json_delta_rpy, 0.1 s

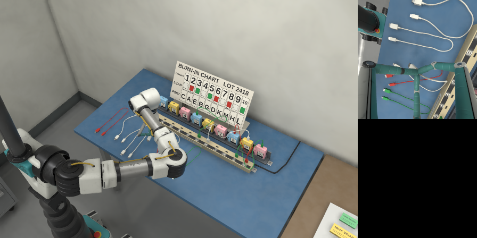R 545 -133 851, -7 7 -100, 97 -21 -8, 0, tips 0 -4 165, 6 3 167, -8 3 167. Base. Camera -272 -955 2300, 52 40 -75, 57 -82 -4

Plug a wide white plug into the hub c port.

{"arm": {"position": {"x": 13.0, "y": 2.8, "z": 4.2}, "rotation": {"roll": 0.0, "pitch": -3.9, "yaw": 0.5}}}
